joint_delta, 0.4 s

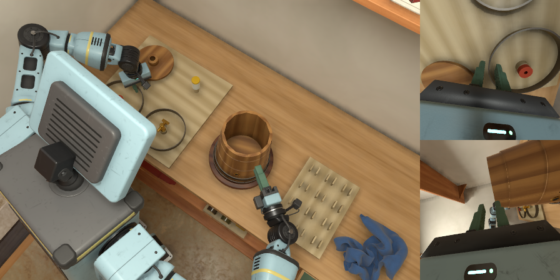R joints 88 83 -90 108 11 40 -23, 468 -293 1136, 46 89 0, 0 0 -100, 23. L joints 108 56 -112 105 87 -71 -60, 450 308 930, 1 -1 -100, -94 34 -1, 23. Torso joints 492. Base. Camera 108 -437 2292, 26 26 -93, 71 -70 0

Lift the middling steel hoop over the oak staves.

R501501500501500500500500 L496496491492496508500500 B500500500
